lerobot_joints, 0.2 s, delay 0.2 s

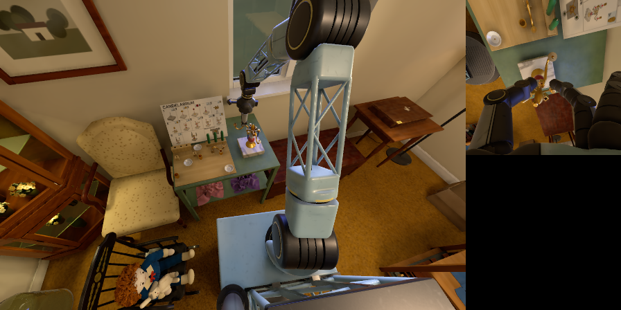R joints 8 36 13 101 -8 40 16, 755 36 1046, 7 5 -100, 99 -14 7, 24, tips 0 -25 176, 30 123 159, 0 22 178, -30 124 157. Torso joints 600. Base. Head -7 54. Camera 12 194 1741, 58 -7 -81, -13 -99 0
{"j1.pos": 8.2, "j2.pos": 35.9, "j3.pos": 13.4, "j4.pos": 100.7, "j5.pos": -7.8, "j6.pos": 40.0, "j7.pos": 16.2, "grip.pos": 16, "thumb_x.pos": 0.0, "thumb_y.pos": -24.6, "thumb_z.pos": 175.6, "index_x.pos": 30.3, "index_y.pos": 123.0, "index_z.pos": 158.6, "middle_x.pos": 0.0, "middle_y.pos": 22.3, "middle_z.pos": 177.6, "ring_x.pos": -30.3, "ring_y.pos": 124.4, "ring_z.pos": 156.7, "t1.pos": 600.0, "forward.pos": 0.0, "left.pos": 0.0, "turn_left.pos": 0.0, "pan.pos": -7.3, "tilt.pos": 54.5}

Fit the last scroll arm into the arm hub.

{"j1.pos": 11.9, "j2.pos": 38.9, "j3.pos": 23.3, "j4.pos": 99.1, "j5.pos": -15.0, "j6.pos": 43.1, "j7.pos": -12.2, "grip.pos": 16, "thumb_x.pos": 0.0, "thumb_y.pos": -24.9, "thumb_z.pos": 175.5, "index_x.pos": 30.3, "index_y.pos": 124.8, "index_z.pos": 157.4, "middle_x.pos": 0.0, "middle_y.pos": 22.5, "middle_z.pos": 177.5, "ring_x.pos": -30.3, "ring_y.pos": 124.2, "ring_z.pos": 157.1, "t1.pos": 600.0, "forward.pos": 0.0, "left.pos": 0.0, "turn_left.pos": 0.0, "pan.pos": -7.3, "tilt.pos": 54.5}
